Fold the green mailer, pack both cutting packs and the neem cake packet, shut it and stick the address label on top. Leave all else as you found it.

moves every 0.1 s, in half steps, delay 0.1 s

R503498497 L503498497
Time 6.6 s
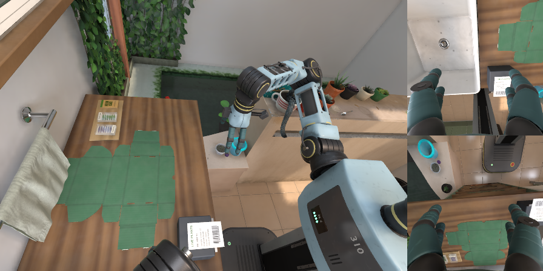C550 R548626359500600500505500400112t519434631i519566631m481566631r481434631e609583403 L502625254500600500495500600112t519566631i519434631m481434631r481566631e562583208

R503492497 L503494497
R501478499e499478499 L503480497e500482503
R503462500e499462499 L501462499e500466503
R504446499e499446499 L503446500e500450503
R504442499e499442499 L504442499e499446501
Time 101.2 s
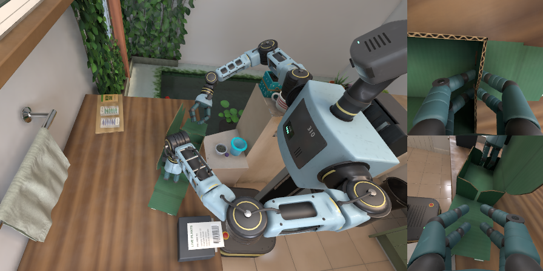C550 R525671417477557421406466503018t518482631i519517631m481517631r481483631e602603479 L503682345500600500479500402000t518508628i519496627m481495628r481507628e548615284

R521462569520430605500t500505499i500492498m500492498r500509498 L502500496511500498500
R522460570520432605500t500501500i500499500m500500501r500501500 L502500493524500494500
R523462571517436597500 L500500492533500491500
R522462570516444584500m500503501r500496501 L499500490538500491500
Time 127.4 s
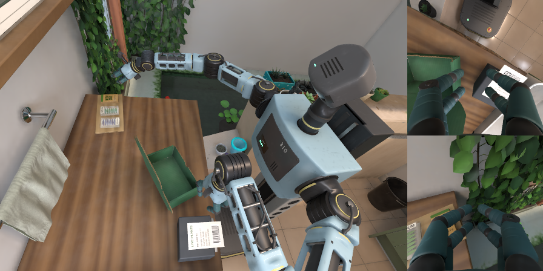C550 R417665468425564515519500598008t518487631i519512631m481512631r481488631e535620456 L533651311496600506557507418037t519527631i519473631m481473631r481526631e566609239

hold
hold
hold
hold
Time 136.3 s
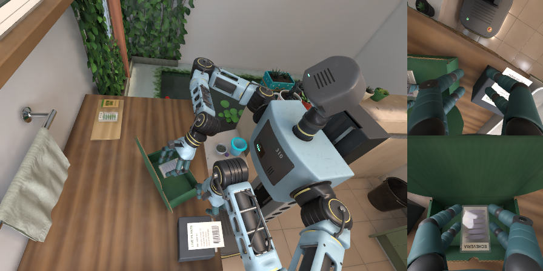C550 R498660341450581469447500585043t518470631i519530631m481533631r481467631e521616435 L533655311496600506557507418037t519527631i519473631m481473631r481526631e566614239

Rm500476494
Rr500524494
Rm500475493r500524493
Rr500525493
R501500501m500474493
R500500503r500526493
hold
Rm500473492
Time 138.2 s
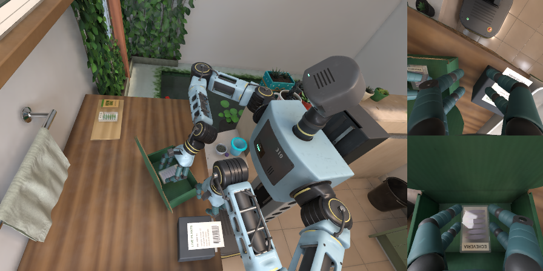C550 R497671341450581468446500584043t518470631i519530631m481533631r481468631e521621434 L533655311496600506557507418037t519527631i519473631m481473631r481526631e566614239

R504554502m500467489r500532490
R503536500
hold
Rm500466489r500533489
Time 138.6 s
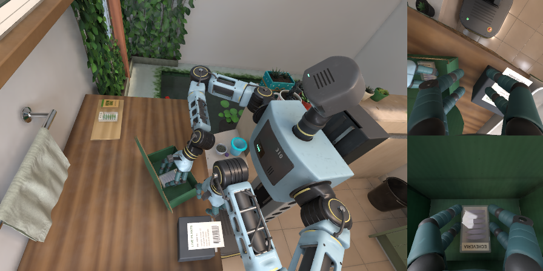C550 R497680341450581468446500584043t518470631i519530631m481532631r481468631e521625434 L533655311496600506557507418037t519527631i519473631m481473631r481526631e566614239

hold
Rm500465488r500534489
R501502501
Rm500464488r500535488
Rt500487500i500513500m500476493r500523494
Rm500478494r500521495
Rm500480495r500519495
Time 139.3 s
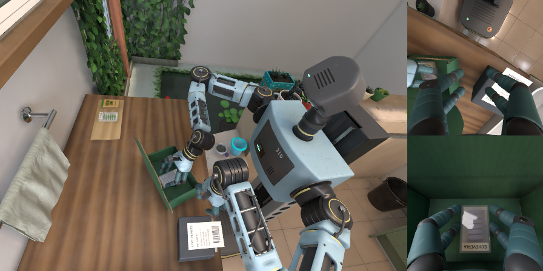C550 R498680341450581468446500584053t518465632i519534631m481532631r481467631e521625434 L533655311496600506557507418037t519527631i519473631m481473631r481526631e566614239

Rm500482496r500517496
Rm500484496r500516496
Rm500486497r500514497
Rm500488498r500513498
Rm500489498r500511498
Rm500491499r500509499
Rm500493499r500507499
Rm500495499r500506499
Rm500497500r500504500
Rm500498500r500502500
Rm500500501r500501500
Rm500502500r500499500
Rm500503500r500498500
Rm500505500r500496500
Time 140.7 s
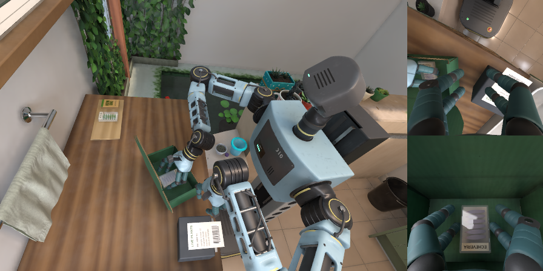C550 R497680341450581468446500584068t518458631i519542631m481535631r481465631e521625434 L533655311496600506557507418037t519527631i519473631m481473631r481526631e566614239

Rm500506500r500495500
Rm500507500r500494500
Rm500508501r500494501
Rm500508501r500494501
Rm500507500r500494500
R503488500m500506500r500495500
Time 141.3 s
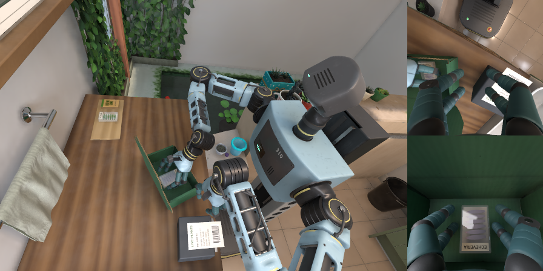C550 R498680341450581468446500584068t518458631i519542631m481540631r481460631e521625434 L533655311496600506557507418037t519527631i519473631m481473631r481526631e566614239

R503466500m500505500
R506442503m500502500r500498500
R510430505m500499500r500501500
R514424509m500497500e504462507
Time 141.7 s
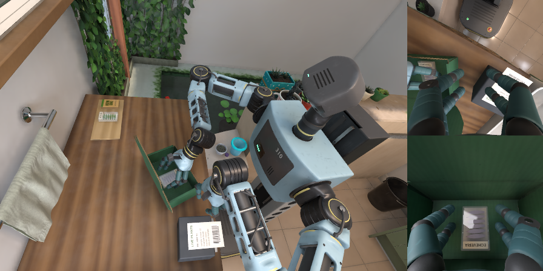C550 R498676341450581468446500584068t518458631i519542631m481546631r481455631e521624434 L533655311496600506557507418037t519527631i519473631m481473631r481526631e566614239

R515424510e505458509
R512428516501502501500
R504434524503504500500r500501500
R484448548503508500500
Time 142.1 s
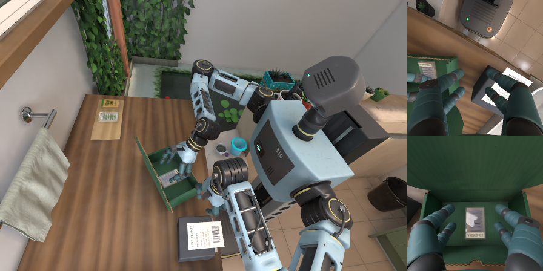C550 R500665342450581468447500585068t518457631i519542631m481543631r481456631e522618436 L533656311496600506557507418037t519527631i519473631m481473631r481526631e566615239

R457466577506514500500r500501500
R430482601506518500500
R414494616507520502500e547504579
R404498626506520503500t500502500i500496500m500497500r500504500e553506577
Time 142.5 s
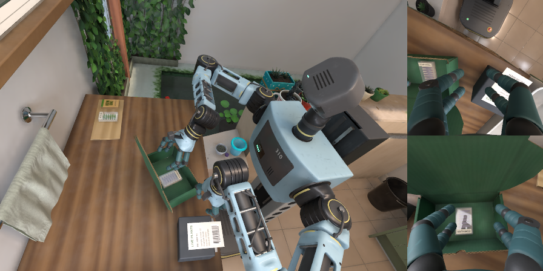C550 R494658352448581473452498588068t518457631i519542631m481543631r481457631e526616443 L533655311496600506557507418037t519527631i519473631m481473631r481526631e566615239

R400500627504520504500t500507500i500489500m500490500r500510500e553504568
R396502626503520506500t500503500i500495500m500496500r500504500
R393502623503522506500t500499500i500502500m500501500r500498500
R388504617501522507500r500496500
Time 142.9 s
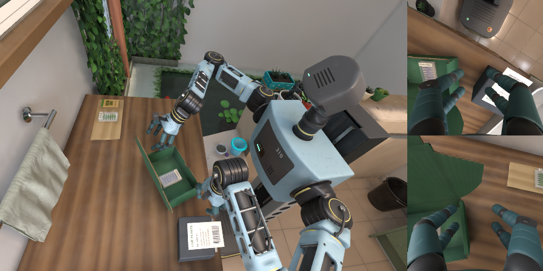C550 R479658372445581480461496592058t518462631i519536631m481537631r481463631e534617455 L533655311496600506557507418037t519527631i519473631m481473631r481526631e566614239

R381508612500522508500
R375514604497520511500
R371522597495520513500e497510497
R366528588493518513500e485510487
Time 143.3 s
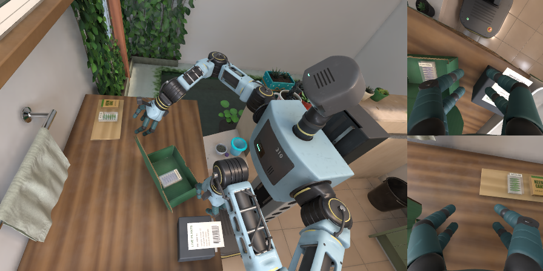C550 R460659390440579487472495596066t518459631i519541631m481541631r481459631e538619459 L533655311496600506557507418037t519527631i519473631m481473631r481526631e566614239

R362534581493516513500e474512475
R363538574493514513500e467518465
R371540570494512511500e457518455
R385534562495510510500
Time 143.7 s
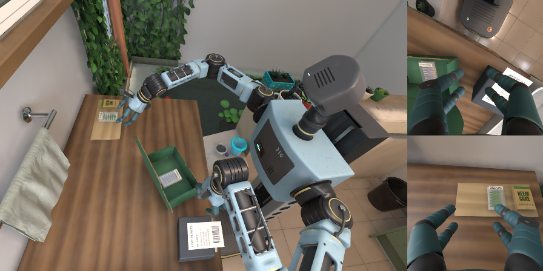C550 R438664404435575489481498598066t518459631i519541631m481541631r481459631e535621456 L533655311496600505557507418037t519527631i519473631m481473631r481526631e566614239

R402528557496508507500
R431516543497506506500
R460508527
hold
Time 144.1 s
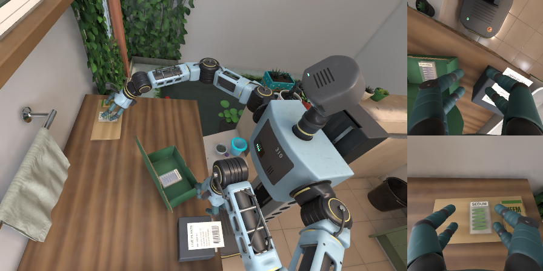C550 R422669414432573490486500599066t518459631i519541631m481541631r481459631e530623450 L533655311496600505557507418037t519527631i519473631m481473631r481526631e566614239

hold
hold
hold
hold
hold
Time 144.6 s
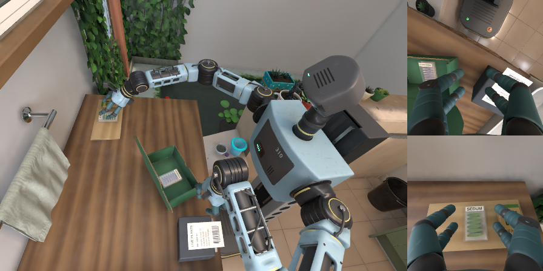C550 R419670416431572491486500599066t518459631i519541631m481541631r481459631e529624448 L533655311496600506557507418037t519527631i519473631m481473631r481526631e566614239

R502498496
R503498494
hold
hold
hold
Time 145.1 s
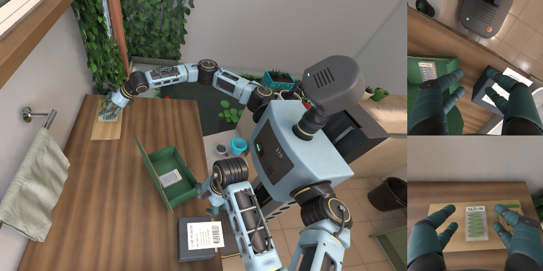C550 R419670415431572491486500599066t518459631i519541631m481541631r481459631e528624448 L533655311496600506557507418037t519527631i519473631m481473631r481526631e566614239

hold
R493522498500498500500t500502500i500496500m500497500r500504500
R486542497500496500500t500506499i500491499m500491499r500509499
R484550498500494500500t500502500i500497500m500497500r500503500
R487542495i500501500m500501500r500499500
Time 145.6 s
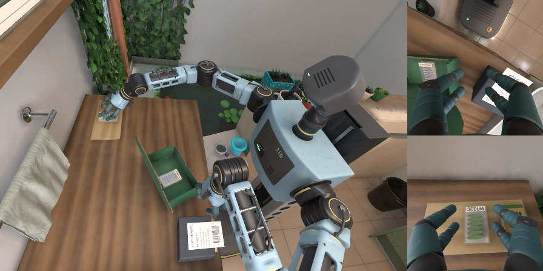C550 R418674415432572490485500599058t518462631i519536631m481537631r481464631e528625447 L533655311496600506557507418037t519527631i519473631m481473631r481526631e566614239

Rm500503500r500496500
R499510499
hold
Rt500505500i500495500m500495500r500505500
